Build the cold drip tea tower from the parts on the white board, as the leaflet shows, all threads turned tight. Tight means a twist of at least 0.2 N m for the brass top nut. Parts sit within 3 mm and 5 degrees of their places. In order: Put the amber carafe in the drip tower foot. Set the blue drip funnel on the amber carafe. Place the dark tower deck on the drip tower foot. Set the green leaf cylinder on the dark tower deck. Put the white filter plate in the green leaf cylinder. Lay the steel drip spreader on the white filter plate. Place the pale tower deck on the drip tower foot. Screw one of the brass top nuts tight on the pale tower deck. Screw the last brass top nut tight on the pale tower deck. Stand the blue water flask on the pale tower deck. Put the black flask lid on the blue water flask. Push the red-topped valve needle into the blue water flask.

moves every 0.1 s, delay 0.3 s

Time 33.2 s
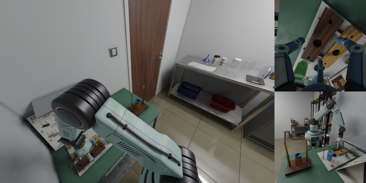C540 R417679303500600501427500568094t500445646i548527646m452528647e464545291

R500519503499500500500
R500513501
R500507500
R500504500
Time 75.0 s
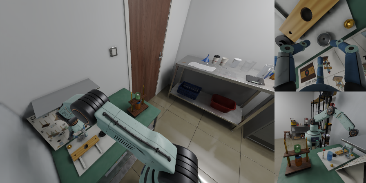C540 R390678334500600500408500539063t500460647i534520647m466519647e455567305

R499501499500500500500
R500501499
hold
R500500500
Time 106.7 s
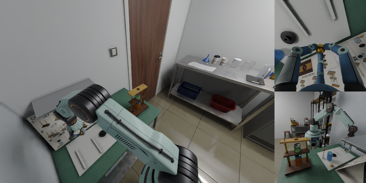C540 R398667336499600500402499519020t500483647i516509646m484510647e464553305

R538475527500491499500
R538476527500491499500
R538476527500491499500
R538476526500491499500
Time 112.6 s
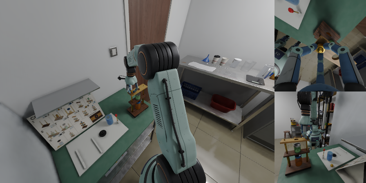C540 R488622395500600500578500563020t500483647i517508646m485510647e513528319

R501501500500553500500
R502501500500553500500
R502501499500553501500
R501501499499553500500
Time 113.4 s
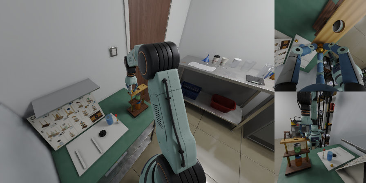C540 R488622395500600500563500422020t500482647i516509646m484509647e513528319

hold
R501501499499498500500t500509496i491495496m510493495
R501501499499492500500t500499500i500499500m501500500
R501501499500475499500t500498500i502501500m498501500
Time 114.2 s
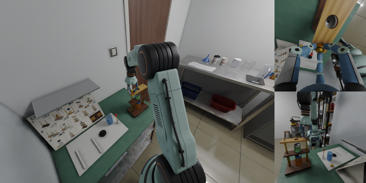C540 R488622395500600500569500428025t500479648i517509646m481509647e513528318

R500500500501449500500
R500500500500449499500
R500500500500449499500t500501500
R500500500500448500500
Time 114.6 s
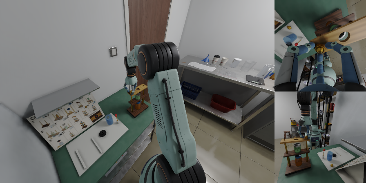C540 R488623395500600500600500498035t500474647i522513646m478513646e513528318

R500500500500448500500
R500500500501448500500
R500501500501449500500
R500500500500448500500
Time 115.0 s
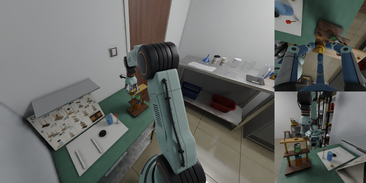C540 R488623395500600500573500569034t500475647i522513646m479513647e513528319

R500500500500448499500
R500500501501448499500
R500500500501448500500
R500500500500448500500
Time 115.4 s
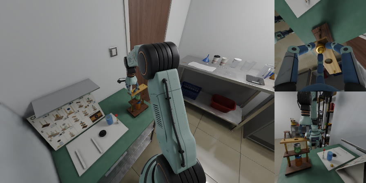C540 R488623395500600500504500600034t500475647i522513646m479513647e513528319

R500500500500448499500
R500501500500448499500
R499501500500448500500
R500500500501449500500
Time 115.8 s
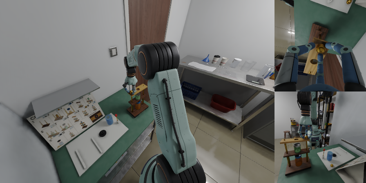C540 R488623395500600500432500573034t500475647i522513646m479513647e513528319

R500500500501449500500
R500500500500449500500
R500500500500448499500
R500500500501448499500
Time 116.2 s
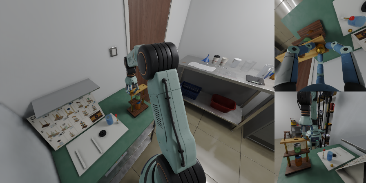C540 R488623395500600500400500504034t500475647i522513646m479513647e513528319

R500500500501449500500
R500500500500449500500
R500500500500448500500
R500500500501448500500
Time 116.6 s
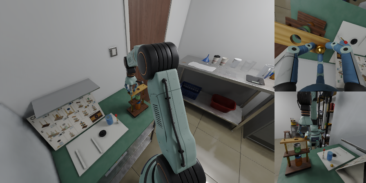C540 R488623395500600500426500433034t500475647i522513646m479513647e513528319

R500500500501451500500
R500500500501470499500
R500500500500489500500
hold
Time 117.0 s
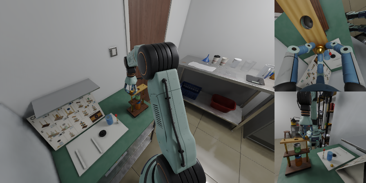C540 R488623395500600500494500400034t500475647i522513646m479513647e513528319

hold
Rt500505500i496498500m504497500
hold
Rt500505500i496498500m505497500
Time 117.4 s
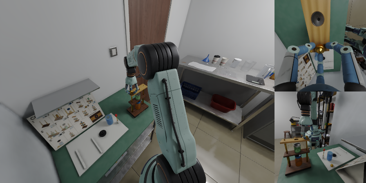C540 R488623395500600500513500401034t500475647i522513646m479513647e513528319

Rt500505500i496497500m505497500
Rt500500499m501500500
Rt500500499i496497500
Rt500507497i494496497m509495496
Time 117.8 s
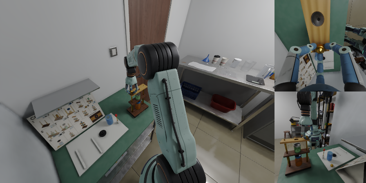C540 R488623395500600500513500401025t500480647i518511646m482510647e513528319

Rt500514495i488493493m516491492
R500501500500504500500i488493493m516491492
R500500500500522500500m515491492
R500500499500541500500
R500500499500550500500i487494493m514490492
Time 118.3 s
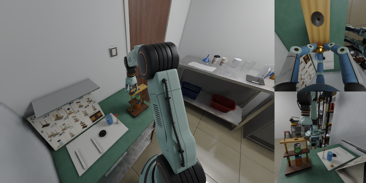C540 R488623395500600500512500401021t500482647i516509646m484510647e513528319

R500500500499552500500t500513494i485493492m515489491
R500500500499553500500t500515493i484492491m517488490
R500500500499552500500t500516492i482490489m519487488
R500500500500553501500
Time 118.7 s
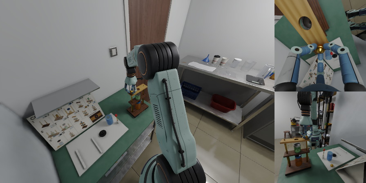C540 R488623395500600501453500412021t500482647i516509646m484510647e513528319

R500500500500553501500
R500500500499552500500
R500500500499552500500
R500500500500552501500
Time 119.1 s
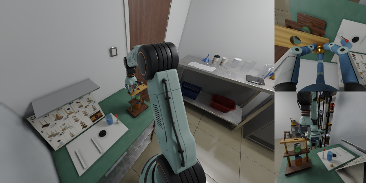C540 R488623395500600501404500472020t500482646i516509646m484510647e513528319

R501500500500553501500
R501500500499552501500
R500500500499552500500t500515493i481491489m518485488
R500500500499553500500
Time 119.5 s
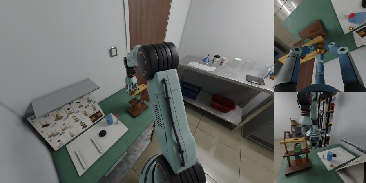C540 R488623395500600501412500548020t500482646i516509646m484510647e513528319

R500500500500552501500
R501500500500553501500
R501500500499552500500
R501500500499552500500
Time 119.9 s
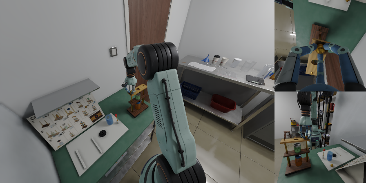C540 R488623395500600500473500596020t500482646i516509646m484510647e513528319

R501500500500552500500
R501500500500552501500
R501500499500552501500
R501500499500553500500
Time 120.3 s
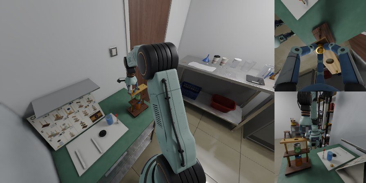C540 R488623395500600500549500587020t500482646i516509646m484509646e513528319

R501500500499552500500
R501500500499552500500
R501500499500552500500
R500500499500553500500
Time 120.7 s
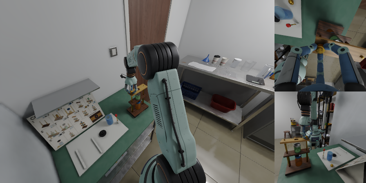C540 R488623395500600500596500527020t500482646i516509646m484509646e513528319

R500500499500552500500
R500500499500553500500
R500500500499549500500
R500500500499531501500
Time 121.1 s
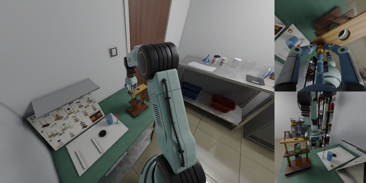C540 R488623395500600500587500450020t500482647i515509646m484509646e513528319

R500500500500511500500
Rt500511495i487494493m512490493
hold
R500500499500499500500t500509496i490495495m510492495
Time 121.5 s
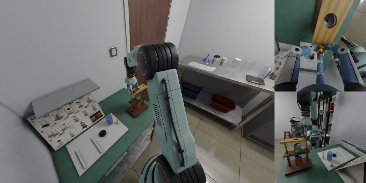C540 R488623395499600500546500411020t500482647i515509646m484509646e513528319

R500500499500497500500t500503499i496498499m504497499
R500500500500492500500t500499500i501500500m499500500
R500500500500475500500t500497500i503502500m498502500
R500500500500457500500t500496499i504502499m497503499
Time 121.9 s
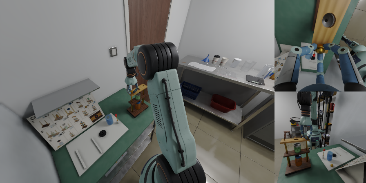C540 R488623395500600500547500412021t500481647i516509646m484509647e513528319

R500500500501450500500
R500500500501449500500t500498500i502501500m497501500
R500500500501448499500m498501500
R500500500500447499500i501500501
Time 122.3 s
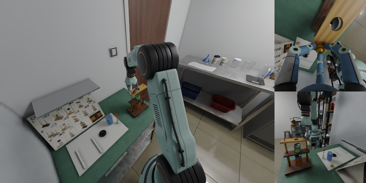C540 R488623395500600500581500442029t500477646i519511646m481511646e513528319

R500500500500449500500
R500500500500449500500
R500500500501448500500
R500500500501448500500
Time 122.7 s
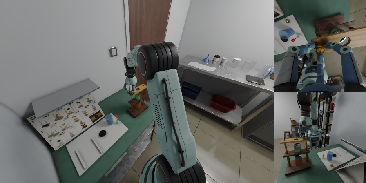C540 R488623395500600500599500516032t500476647i520512646m479512646e513528319

R500499500500448500500
R500500500500448499500
R500500500501448499500
R500500500501448500500
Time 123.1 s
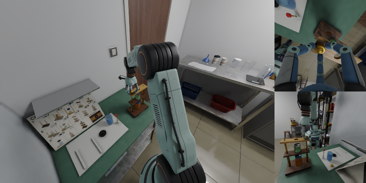C540 R488623395500600500558500581033t500476647i521512647m479512646e513528319

R500500500500449500500
R500500500500448499500
R500500500500448499500
R500500500500448500500
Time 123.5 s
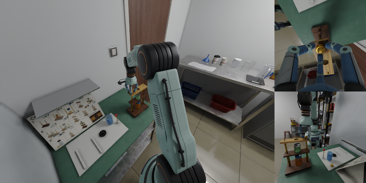C540 R488623395500600501484499599033t500476647i521512647m479512646e513528319

R500500500501448500500
R500500500501448500500
R500500500500448499500
R500500500500449499500
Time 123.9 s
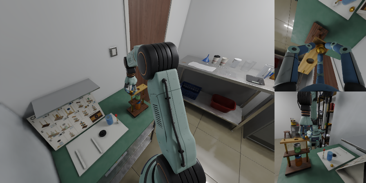C540 R488623395500600500419500559033t500476647i521512647m479512646e513528319

R500500500501447500500
R500500500501448500500
R500500500501448499500
R500500500500448499500
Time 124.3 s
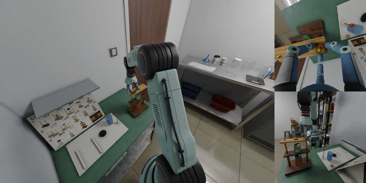C540 R488623395500600500401500484033t500476647i521512647m479512646e513528319

R500499500500449500500
R500500500500449500500
R500500500501448500500
R500500500501451500500
